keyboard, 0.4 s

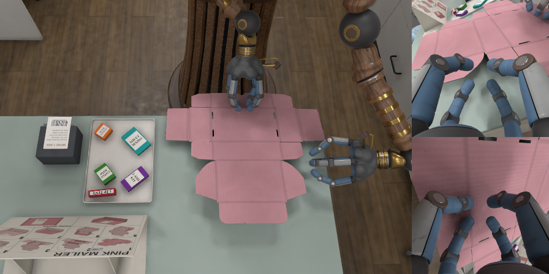R 177 1177 639, 2 74 -67, -70 -47 -54, 38, tips 0 -28 178, 29 0 179, 0 29 179, -30 0 178. L 390 1115 400, -93 36 6, -8 -36 93, 40, tips 0 30 179, 30 0 179, 0 -30 179, -30 0 179. Base. Camera 2040, 3 92 40, 100 -4 0

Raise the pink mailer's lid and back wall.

R> a1 f4 s1 z3
